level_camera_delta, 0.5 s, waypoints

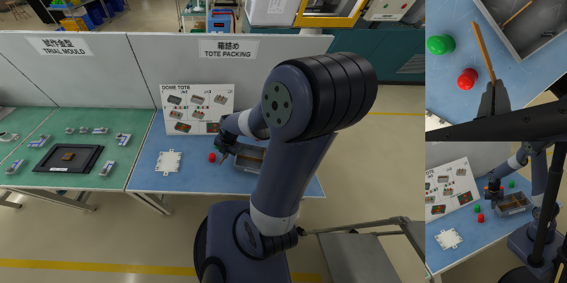R 63 601 358, -2 100 0, 82 1 -57, 2. Base. Camera 713, 0 81 59, 100 0 0

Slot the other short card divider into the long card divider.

R639506509501459499498 B500500500
